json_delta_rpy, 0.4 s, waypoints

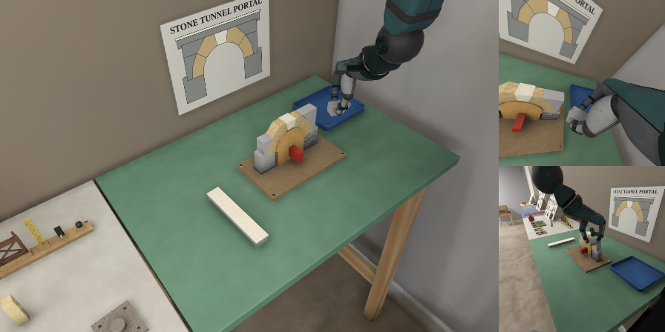R 383 -401 137, 18 7 -98, 37 -93 0, 10, tips 15 28 124, 15 64 125, 6 43 69. Base. Camera 360 356 655, 22 -69 -69, -97 -25 -5

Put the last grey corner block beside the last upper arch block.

{"arm": {"position": {"x": 95.9, "y": 65.8, "z": 37.0}, "rotation": {"roll": -0.2, "pitch": 0.1, "yaw": 12.4}, "grip": 0.00, "thumb": {"thumb_x": 1.0, "thumb_y": 4.0, "thumb_z": -1.0}, "index": {"index_x": 1.1, "index_y": -4.1, "index_z": -0.9}, "middle": {"middle_x": -0.1, "middle_y": 0.0, "middle_z": -0.1}}, "base": {"forward": -0.2, "left": 0.0, "turn_left": 0.0}}
